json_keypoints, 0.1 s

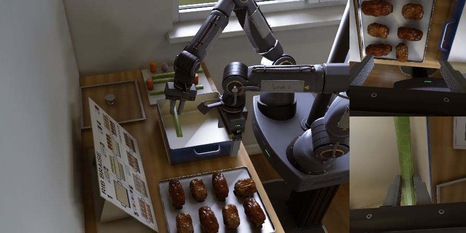R 500 -130 993, 19 -2 -98, 98 -7 19, 19. L 408 180 1142, 0 0 -100, 0 -100 0, 110. Base. Camera 729 889 1946, -16 -71 -68, -98 22 0
{"right": {"points": [476.6, -128.4, 1111.1, 480.7, -128.9, 989.6, 519.1, -131.7, 997.2]}, "left": {"points": [408.4, 180.2, 1262.1, 408.2, 115.3, 1142.0, 408.2, 245.3, 1142.2]}, "base": [0.0, 0.0, 0.000]}

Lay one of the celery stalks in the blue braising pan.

{"right": {"points": [480.2, -113.5, 1106.4, 488.1, -112.9, 985.4, 521.8, -113.3, 992.5]}, "left": {"points": [407.9, 180.1, 1262.2, 407.8, 115.3, 1142.1, 407.8, 245.3, 1142.3]}, "base": [0.3, 0.2, 0.000]}
